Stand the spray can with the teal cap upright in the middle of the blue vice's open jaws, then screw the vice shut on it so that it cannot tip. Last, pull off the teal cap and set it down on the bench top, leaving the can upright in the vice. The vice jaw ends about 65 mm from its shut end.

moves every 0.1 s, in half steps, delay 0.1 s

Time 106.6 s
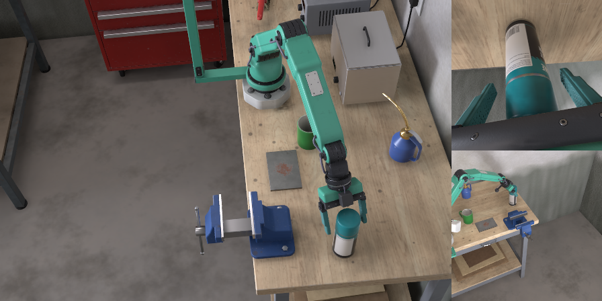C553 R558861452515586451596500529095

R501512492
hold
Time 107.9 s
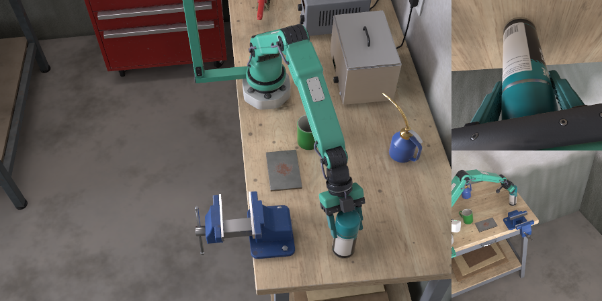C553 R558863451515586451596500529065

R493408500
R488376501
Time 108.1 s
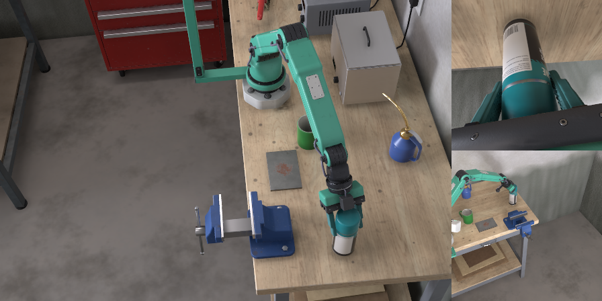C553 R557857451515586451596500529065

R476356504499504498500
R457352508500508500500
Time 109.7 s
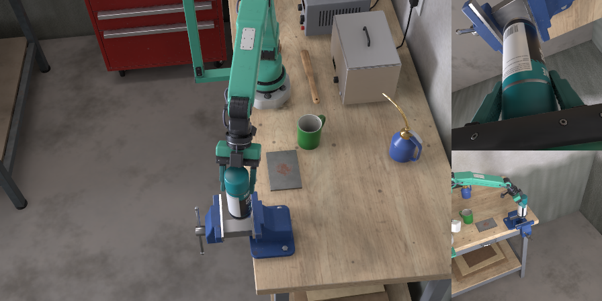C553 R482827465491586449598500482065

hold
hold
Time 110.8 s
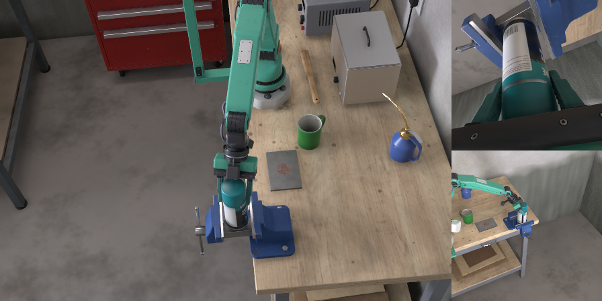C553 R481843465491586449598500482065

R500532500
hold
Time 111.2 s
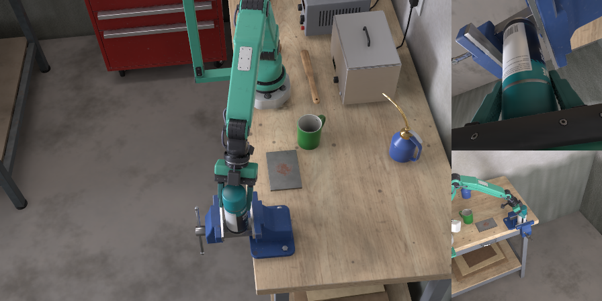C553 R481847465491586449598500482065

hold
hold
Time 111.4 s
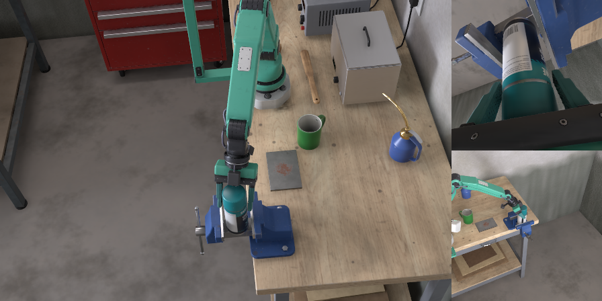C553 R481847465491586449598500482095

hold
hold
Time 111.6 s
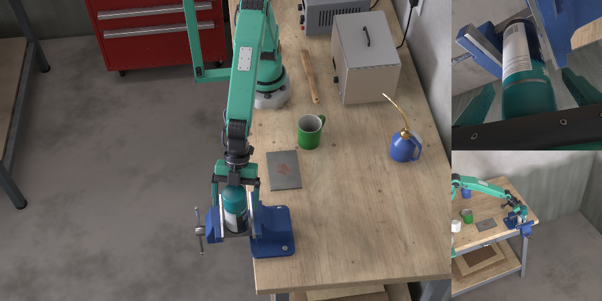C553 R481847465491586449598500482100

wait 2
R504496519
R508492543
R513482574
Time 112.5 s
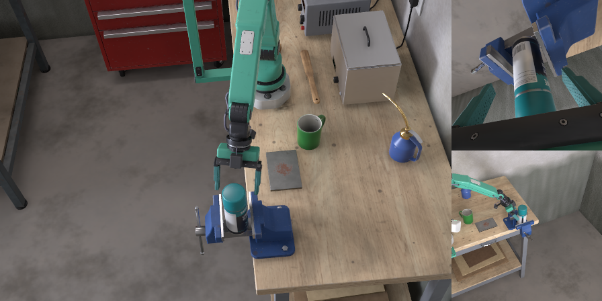C553 R481844481489585449598501482100

R375508548505494521500
R355526530504494524500
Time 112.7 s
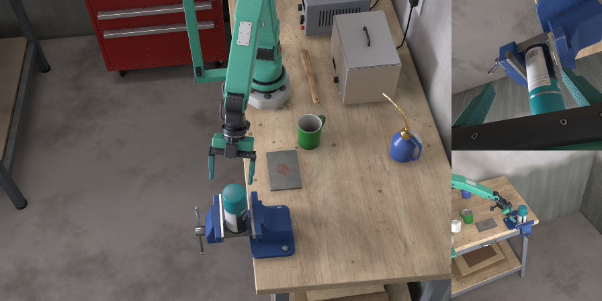C553 R474843487486585449598506483100

R350544519506492525500
R356564518506492523500
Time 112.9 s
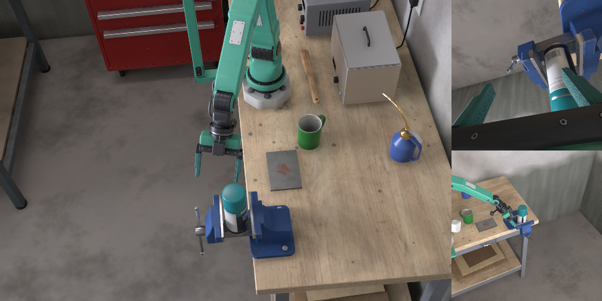C553 R463846489481584450598513485100

R369576516507494520500
R393572514504494517500
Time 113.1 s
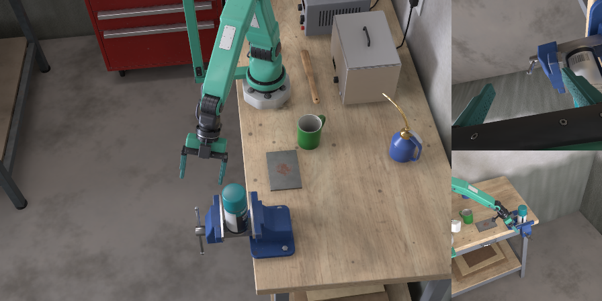C553 R451851490477584451597520488100

R419558510504496512500
R449536507
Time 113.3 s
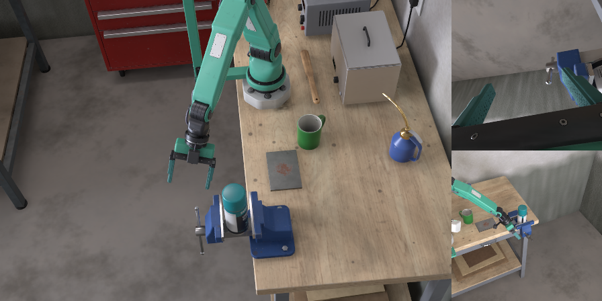C553 R443857491474584452596524490100

R473518504501498504500
hold
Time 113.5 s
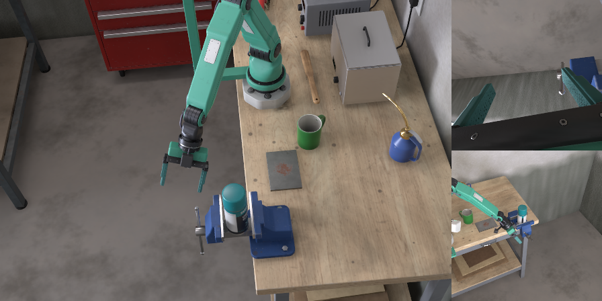C553 R439859491472583452596526490100

hold
hold
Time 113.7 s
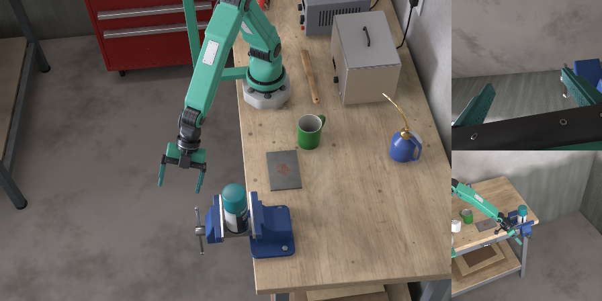C553 R439860491472583452596527491100

hold
R498508477
R498516452499500498500
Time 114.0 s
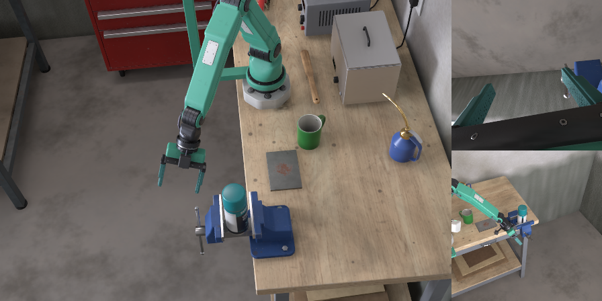C553 R439860491472583452596527491100

R497522433498500497500
R500522430
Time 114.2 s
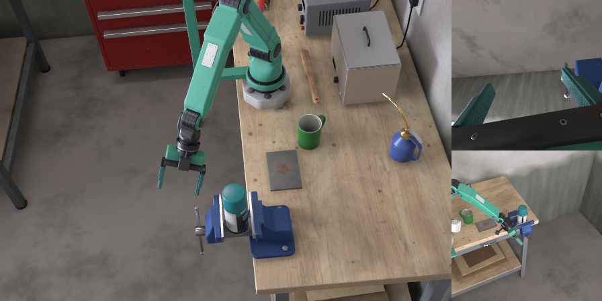C553 R438861487473583451596526491100

R502512440499498498500
R503498452500498497500
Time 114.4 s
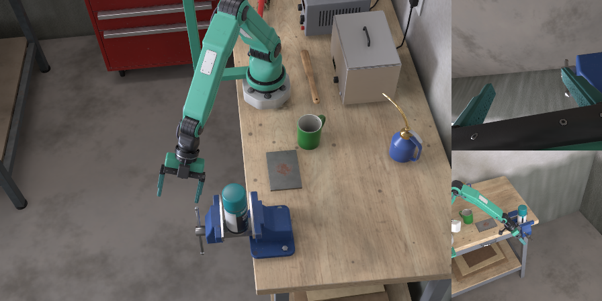C553 R438863481474583451596525491100

R505486455503498498500
R508484448507496495500
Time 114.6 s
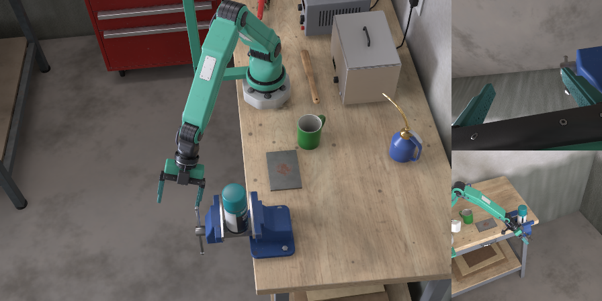C553 R438863478474584451597525492100

R509488425510496493500
R509502408513496491500
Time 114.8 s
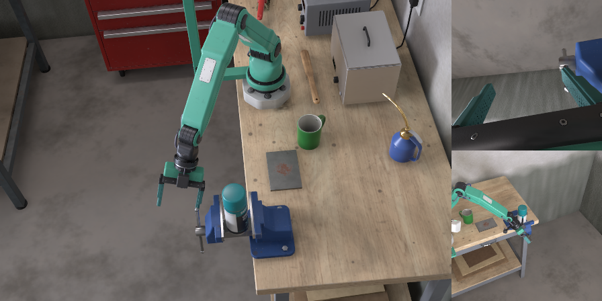C553 R439861474476585453597524493099

R507524398516496489500
R507548395519496489500
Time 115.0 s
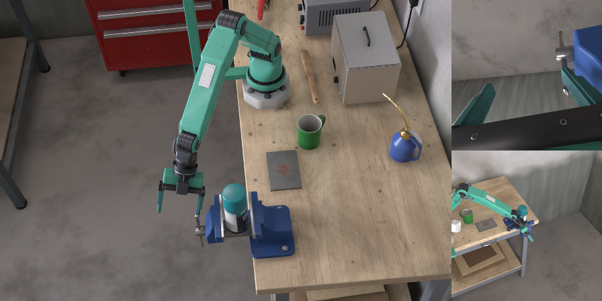C553 R440861466479587456598521496099

R505574406519496489500
R506594421522496490500
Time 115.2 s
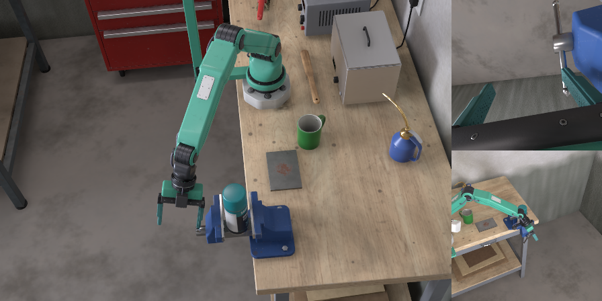C553 R440865458483590461598518498100

R504602446522496490500
R502598472525496490500
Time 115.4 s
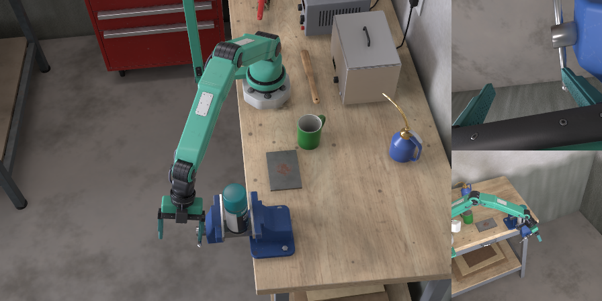C553 R441872452486593467599515501100

R499550498514500495500
R497486524500502500500
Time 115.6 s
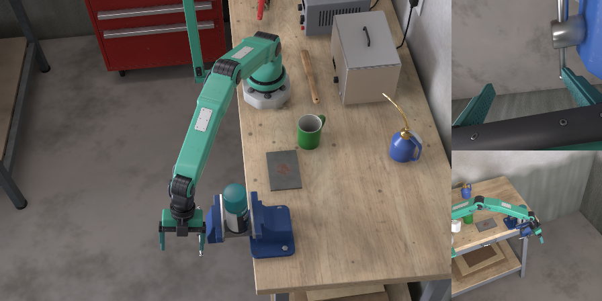C553 R441880450489596474599512503100

R494440543487504506500
R495428562480504509500
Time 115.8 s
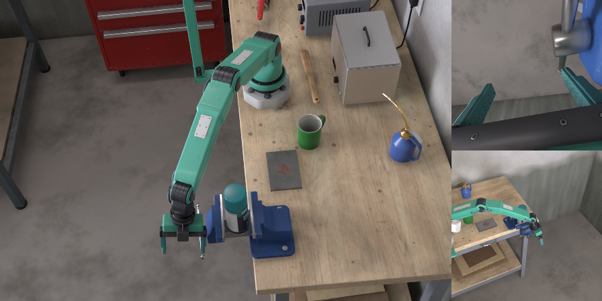C553 R441878452489596473599512502100

R495434574476504512500
R497440583476504512500
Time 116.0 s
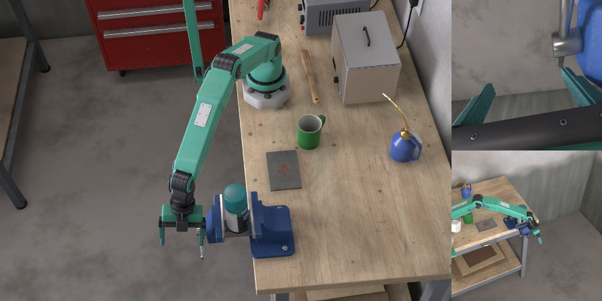C553 R441872457486594468599515500100

R496442596476506512500
R495446611476506514500
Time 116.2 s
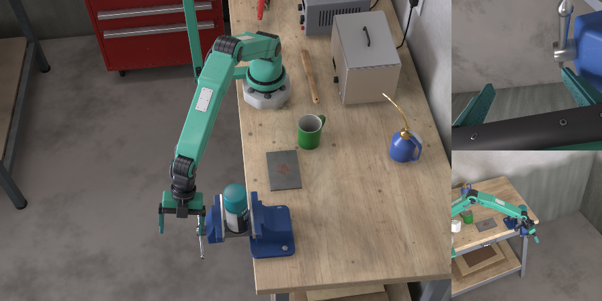C553 R440867463482591461598518498100

R495462625476508514500
R497486636474510516500
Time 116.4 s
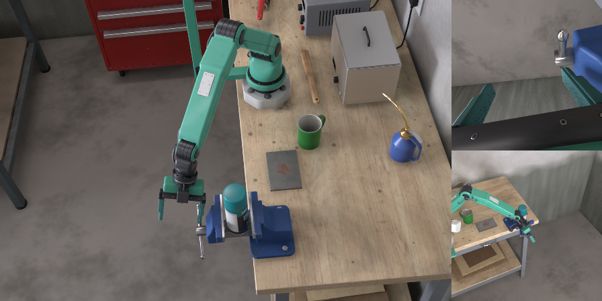C553 R440863472478587455597522495100

R496520620476510514500
R493554588478510513500
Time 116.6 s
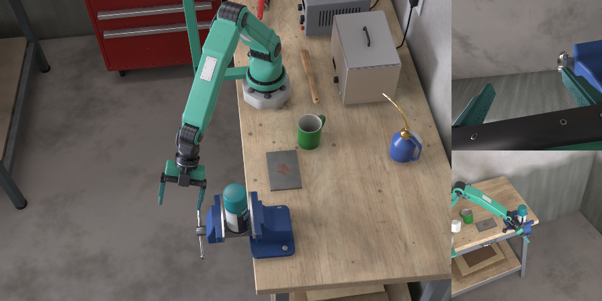C553 R440862483473582450596526490100

R491576540482506510500
R491582497
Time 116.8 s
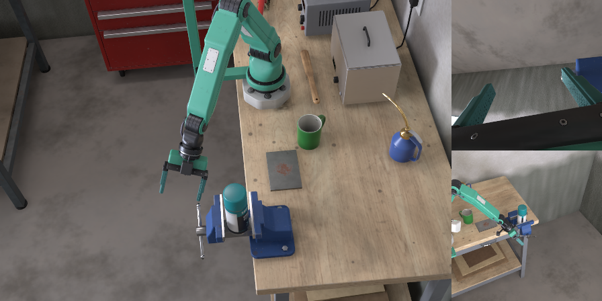C553 R439866490469578445595528486100

R492562471496500501500
R496532466
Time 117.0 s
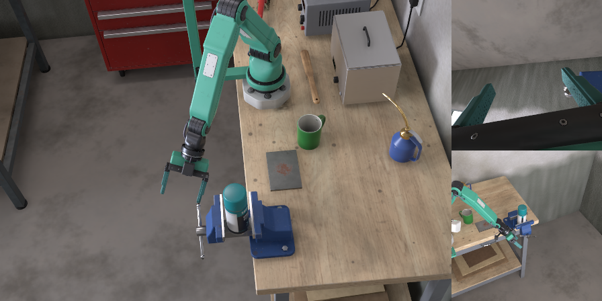C553 R438873489468576443594529485100

R501500473499500498500
R501476484
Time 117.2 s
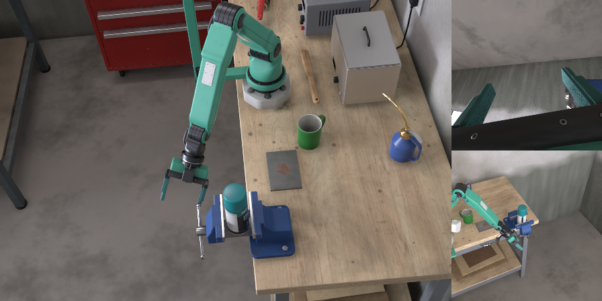C553 R438875486468576443595529485100

R503456481505498497500
R505438469517494493500
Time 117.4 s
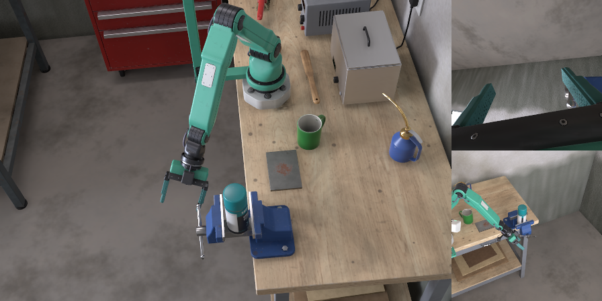C553 R438873485468576443595528485100

R508432448524492488500
R511430424522492487500
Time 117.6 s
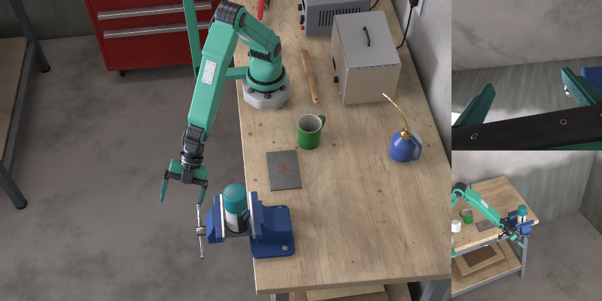C553 R438869483471579446596527488100

R512450402520492486500
R512476384518494487500
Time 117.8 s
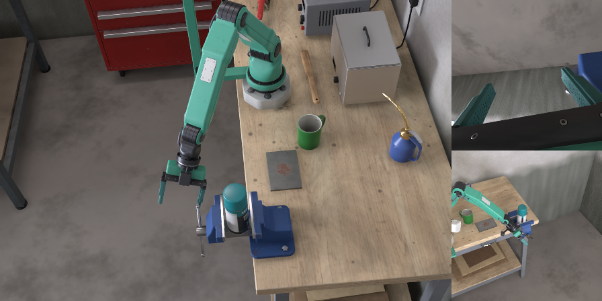C553 R439864477475584451597524492100

R510512378518494487500
R511546383519494489500
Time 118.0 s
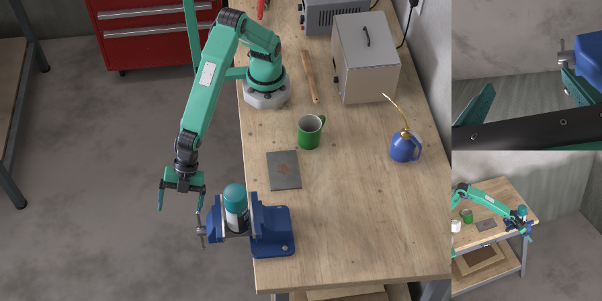C553 R440861468479587456598521495099

R509574398521496488500
R509594418522496490500
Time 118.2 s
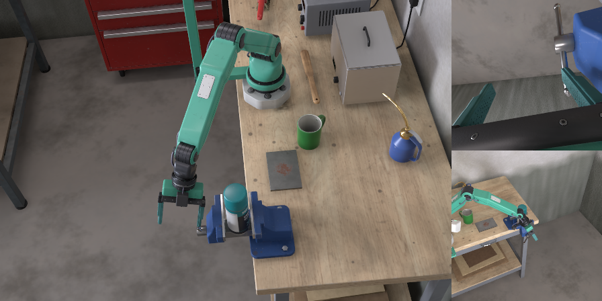C553 R441865458483590461598518498100

R507602444522498490500
R504600471525498490500
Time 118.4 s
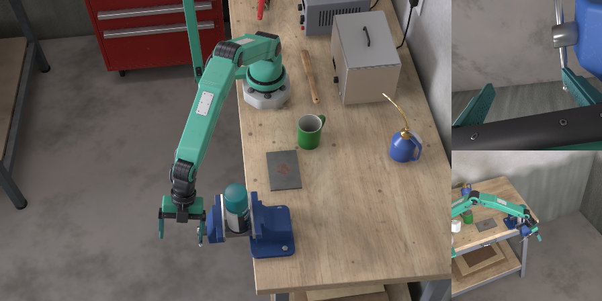C553 R442872452486593467599515501100

R500560497
R497496519502500499500
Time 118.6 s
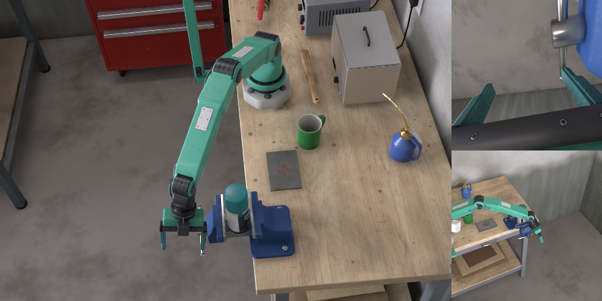C553 R442879450489596474599512503100

R494446541487502506500
R494428558480504509500
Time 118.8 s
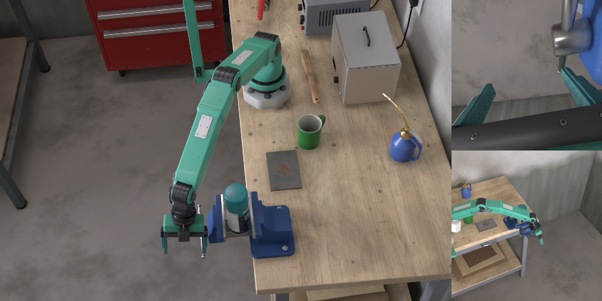C553 R442879451489596474599512503100

R496432571478504510500
R496438578476506512500
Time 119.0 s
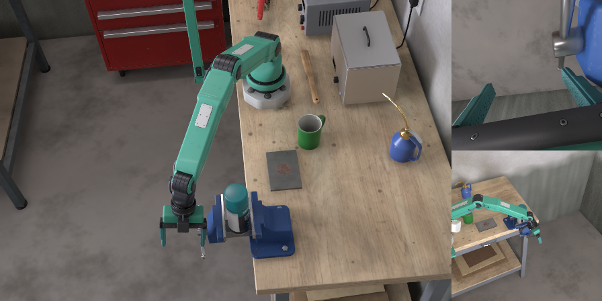C553 R442873456486594468599515501100

R496442593476506512500
R495446608475506513500
